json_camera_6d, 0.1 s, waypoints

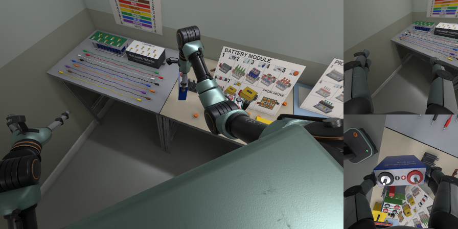R 57 -173 769, -1 47 88, 0 -88 47, 93, tips 0 -56 146, 12 54 147, -12 54 147. L -445 8 521, -40 -53 75, 91 -15 38, 126, tips 0 75 145, 12 -74 147, -12 -74 147. Base. Camera 800, 0 -51 -86
{"right": {"position": [0.057, -0.173, 0.769], "rotation": [-1.000, -0.010, -0.010, 0.004, -0.882, 0.471], "gripper": 0.093, "thumb": [0.000, -0.056, 0.146], "index": [0.012, 0.054, 0.147], "middle": [-0.012, 0.054, 0.147]}, "left": {"position": [-0.445, 0.008, 0.521], "rotation": [0.093, -0.835, -0.543, 0.911, -0.148, 0.384], "gripper": 0.126, "thumb": [0.000, 0.075, 0.145], "index": [0.012, -0.074, 0.147], "middle": [-0.012, -0.074, 0.147]}, "base": [0.000, 0.000, 0.000]}

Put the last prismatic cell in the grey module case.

{"right": {"position": [0.096, -0.183, 0.734], "rotation": [-0.855, 0.472, -0.215, -0.517, -0.811, 0.276], "gripper": 0.079, "thumb": [0.000, -0.017, 0.141], "index": [0.012, 0.023, 0.145], "middle": [-0.012, 0.022, 0.145]}, "left": {"position": [-0.445, 0.008, 0.522], "rotation": [0.092, -0.838, -0.537, 0.911, -0.147, 0.385], "gripper": 0.126, "thumb": [0.000, 0.075, 0.145], "index": [0.012, -0.074, 0.147], "middle": [-0.012, -0.074, 0.147]}, "base": [0.000, 0.000, 0.000]}
